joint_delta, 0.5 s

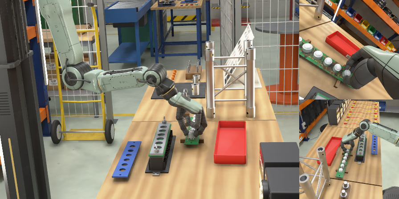R joints 21 6 94 11 -65 -18, 599 -143 50, 0 0 -100, 100 -8 0, 18, tips 20 37 148, 31 74 150, 8 74 149, -13 49 75. Torso joints 741. Camera 616 -1909 736, -9 95 -30, 100 8 -6

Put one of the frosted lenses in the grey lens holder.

R588520539549422423485t501511497i498495499m500494498r500501494
